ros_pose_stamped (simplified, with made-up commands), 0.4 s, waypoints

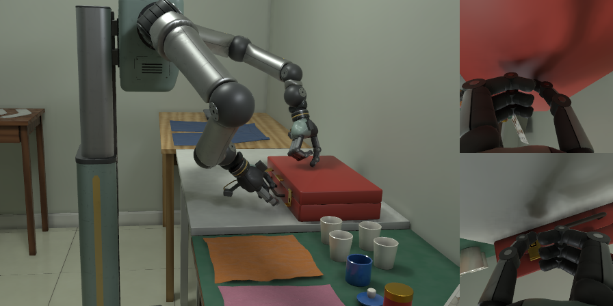R 404 -196 819, 72 16 -68, 3 96 26, 1, tips 0 -7 149, 23 11 108, 0 11 108, -23 11 108. L 579 -47 891, 18 -41 -90, 98 18 11, 0, tips 0 -2 145, 23 -11 108, 0 -12 108, -23 -11 108. Base. Camera -31 -1598 1312, 20 95 -24, 98 -20 3
right_pose: {position: {x: 0.4042, y: -0.1956, z: 0.8194}, orientation: {x: 0.068, y: 0.913, z: 0.117, w: 0.385}}
right_gripper: {position: 0.0007}
right_thumb: {thumb_x: 0.0000, thumb_y: -0.0069, thumb_z: 0.1486}
right_index: {index_x: 0.0230, index_y: 0.0110, index_z: 0.1080}
right_middle: {middle_x: 0.0000, middle_y: 0.0115, middle_z: 0.1083}
right_ring: {ring_x: -0.0230, ring_y: 0.0105, ring_z: 0.1081}
left_pose: {position: {x: 0.5789, y: -0.0474, z: 0.8911}, orientation: {x: 0.631, y: 0.741, z: -0.101, w: 0.205}}
left_gripper: {position: 0.0000}
left_thumb: {thumb_x: 0.0000, thumb_y: -0.0016, thumb_z: 0.1448}
left_index: {index_x: 0.0230, index_y: -0.0112, index_z: 0.1084}
left_middle: {middle_x: 0.0000, middle_y: -0.0116, middle_z: 0.1080}
left_ring: {ring_x: -0.0230, ring_y: -0.0112, ring_z: 0.1082}
base: {forward: 0.0000, left: 0.0000, turn_left: 0.000}

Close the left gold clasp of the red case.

right_pose: {position: {x: 0.3932, y: -0.1263, z: 0.8578}, orientation: {x: 0.067, y: 0.913, z: 0.117, w: 0.384}}
right_gripper: {position: 0.0000}
right_thumb: {thumb_x: 0.0000, thumb_y: -0.0006, thumb_z: 0.1454}
right_index: {index_x: 0.0230, index_y: 0.0111, index_z: 0.1079}
right_middle: {middle_x: 0.0000, middle_y: 0.0116, middle_z: 0.1085}
right_ring: {ring_x: -0.0230, ring_y: 0.0106, ring_z: 0.1080}
left_pose: {position: {x: 0.5753, y: -0.0462, z: 0.8811}, orientation: {x: 0.633, y: 0.742, z: -0.101, w: 0.199}}
left_gripper: {position: 0.0001}
left_thumb: {thumb_x: 0.0000, thumb_y: 0.0057, thumb_z: 0.1479}
left_index: {index_x: 0.0230, index_y: -0.0113, index_z: 0.1095}
left_middle: {middle_x: 0.0000, middle_y: -0.0124, middle_z: 0.1088}
left_ring: {ring_x: -0.0230, ring_y: -0.0116, ring_z: 0.1084}
base: {forward: -0.0007, left: 0.0006, turn_left: 0.000}
